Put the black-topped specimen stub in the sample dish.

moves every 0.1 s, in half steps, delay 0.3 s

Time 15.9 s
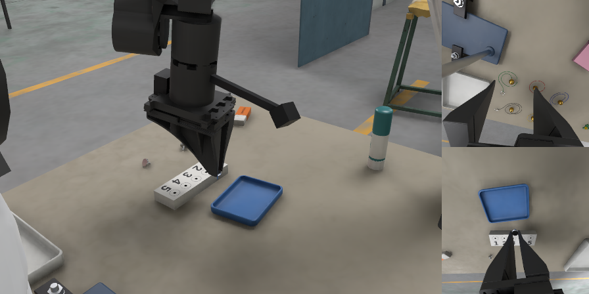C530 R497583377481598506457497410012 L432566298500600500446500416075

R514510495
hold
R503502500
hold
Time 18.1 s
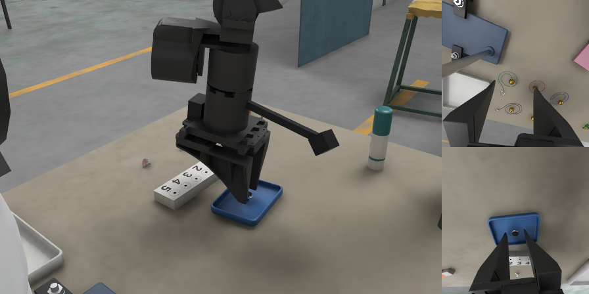C530 R504589375481598505458497409033 L432566298499600500446500416075

R517422492
R519434491
R513460494
hold
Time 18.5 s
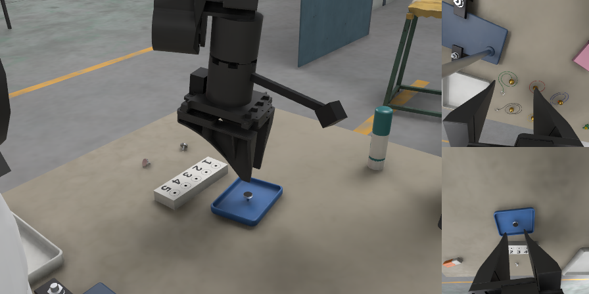C530 R506577374480598505458497409033 L432566298499600500446500416075

hold
hold
hold
hold
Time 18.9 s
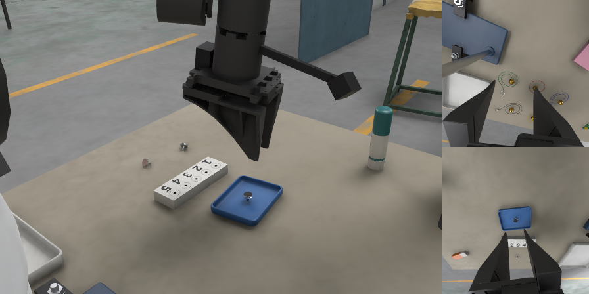C530 R508572373481598505459497409033 L432566298499600500446500416075

hold
hold
hold
hold
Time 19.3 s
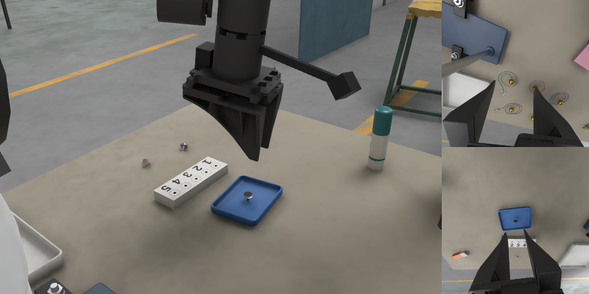C530 R508572373481598505459497409033 L432566298499600500446500416075

hold
hold
hold
hold
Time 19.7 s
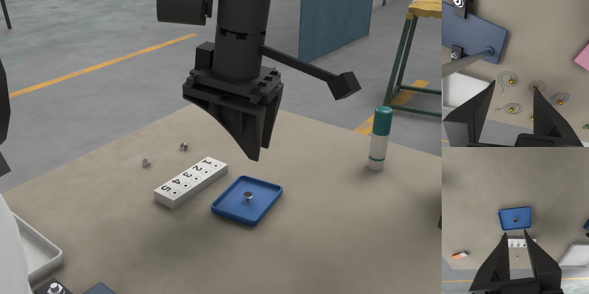C530 R508572373481598505459497409033 L432566298499600500446500416075

done
